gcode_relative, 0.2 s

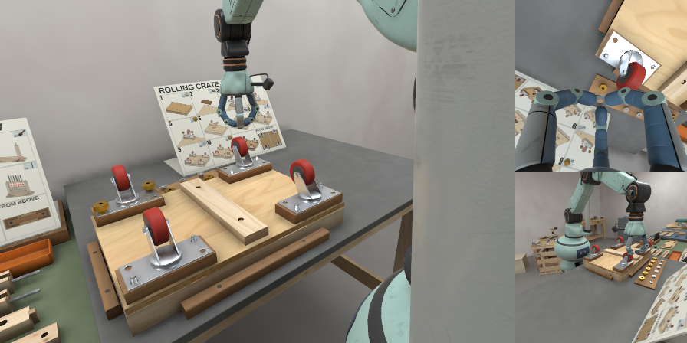R 585 -125 162, 0 0 -100, -2 100 0, 14, tips 0 -16 133, 13 7 132, -12 7 132. Base. Camera -81 286 352, 76 -53 -39, -59 -81 -5

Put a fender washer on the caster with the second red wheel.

G91 G1 X-31.9 Y-13.0 Z-19.7 A0.0 B-0.1 C1.9 S0.1
